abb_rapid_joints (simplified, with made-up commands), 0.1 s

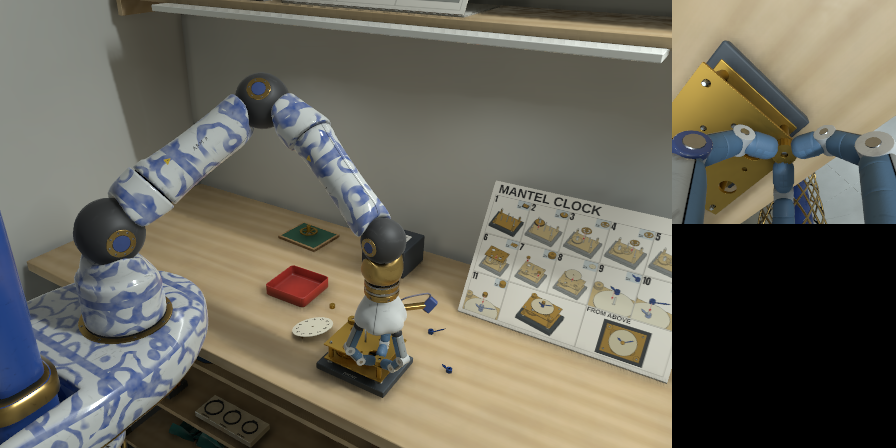R joints 18 55 -55 107 58 52 62, 294 -386 60, 0 -1 -100, -96 -27 1, 13, tips 0 -15 131, 13 8 132, -13 7 131. Torso joints 558. Base. Camera -446 -791 766, 74 50 -45, 56 -83 0
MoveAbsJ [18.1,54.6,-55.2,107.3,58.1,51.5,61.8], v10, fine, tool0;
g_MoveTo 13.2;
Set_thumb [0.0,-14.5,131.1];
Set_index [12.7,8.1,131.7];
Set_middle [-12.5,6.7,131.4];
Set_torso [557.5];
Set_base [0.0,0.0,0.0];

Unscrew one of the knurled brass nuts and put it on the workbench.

MoveAbsJ [21.0,51.9,-50.7,106.7,53.0,48.9,36.2], v200, fine, tool0;
g_MoveTo 0.0;
Set_thumb [0.0,-5.7,124.7];
Set_index [-1.2,-1.8,120.7];
Set_middle [1.5,-0.3,121.4];
Set_torso [558.4];
